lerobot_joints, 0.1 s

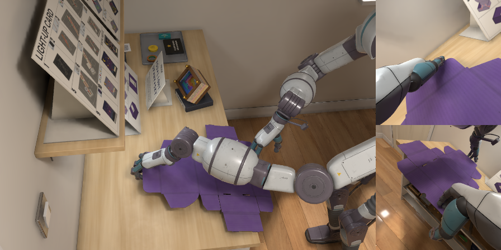R joints 32 38 -43 131 19 -86 41, 477 -90 809, -13 -3 -99, 95 27 -14, 76, tips 21 10 154, 29 106 155, 6 106 155. L joints 73 7 -46 55 23 -61 27, 951 -2 834, 0 0 -100, -99 14 0, 0, tips 84 -118 99, 33 -101 130, 7 -105 137. Torso joints 503. Base. Camera 945 945 2063, -9 -70 -71, -99 12 1
{"right_j1.pos": 32.2, "right_j2.pos": 38.2, "right_j3.pos": -43.1, "right_j4.pos": 130.9, "right_j5.pos": 19.0, "right_j6.pos": -85.9, "right_j7.pos": 40.6, "right_grip.pos": 64, "right_thumb_x.pos": 20.9, "right_thumb_y.pos": 10.0, "right_thumb_z.pos": 153.5, "right_index_x.pos": 29.4, "right_index_y.pos": 106.2, "right_index_z.pos": 154.6, "right_middle_x.pos": 6.0, "right_middle_y.pos": 106.1, "right_middle_z.pos": 154.6, "left_j1.pos": 73.4, "left_j2.pos": 7.1, "left_j3.pos": -45.9, "left_j4.pos": 55.4, "left_j5.pos": 23.3, "left_j6.pos": -61.0, "left_j7.pos": 26.7, "left_grip.pos": 0, "left_thumb_x.pos": 83.5, "left_thumb_y.pos": -118.2, "left_thumb_z.pos": 98.6, "left_index_x.pos": 33.2, "left_index_y.pos": -100.9, "left_index_z.pos": 130.1, "left_middle_x.pos": 6.6, "left_middle_y.pos": -105.4, "left_middle_z.pos": 137.4, "t1.pos": 502.9, "forward.pos": 0.0, "left.pos": 0.0, "turn_left.pos": 0.0}

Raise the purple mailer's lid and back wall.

{"right_j1.pos": 33.7, "right_j2.pos": 38.5, "right_j3.pos": -41.7, "right_j4.pos": 132.9, "right_j5.pos": 21.4, "right_j6.pos": -88.8, "right_j7.pos": 40.5, "right_grip.pos": 56, "right_thumb_x.pos": 20.9, "right_thumb_y.pos": 14.0, "right_thumb_z.pos": 153.5, "right_index_x.pos": 29.4, "right_index_y.pos": 101.4, "right_index_z.pos": 154.6, "right_middle_x.pos": 5.9, "right_middle_y.pos": 101.1, "right_middle_z.pos": 154.6, "left_j1.pos": 73.4, "left_j2.pos": 7.1, "left_j3.pos": -45.9, "left_j4.pos": 55.5, "left_j5.pos": 23.3, "left_j6.pos": -61.0, "left_j7.pos": 26.7, "left_grip.pos": 0, "left_thumb_x.pos": 83.6, "left_thumb_y.pos": -117.9, "left_thumb_z.pos": 97.9, "left_index_x.pos": 33.2, "left_index_y.pos": -100.7, "left_index_z.pos": 130.0, "left_middle_x.pos": 6.6, "left_middle_y.pos": -105.2, "left_middle_z.pos": 137.4, "t1.pos": 503.0, "forward.pos": 0.1, "left.pos": -0.1, "turn_left.pos": 0.0}
